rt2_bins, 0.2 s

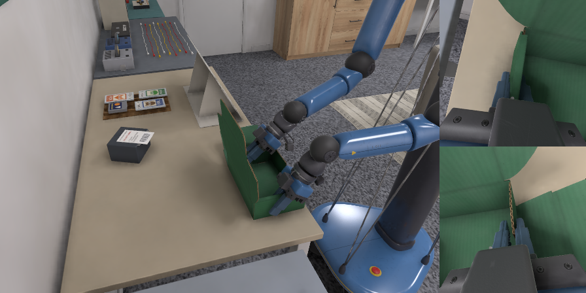R 619 -66 838, 74 5 -67, 6 -100 -1, 14. L 612 163 827, 57 1 -82, 3 -100 0, 13. Base. Camera 903 724 1492, -19 -79 -58, -97 25 -1

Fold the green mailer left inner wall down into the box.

0 129 128 128 128 128 128 218 128 128 128 128 128 128 230 128 128 128
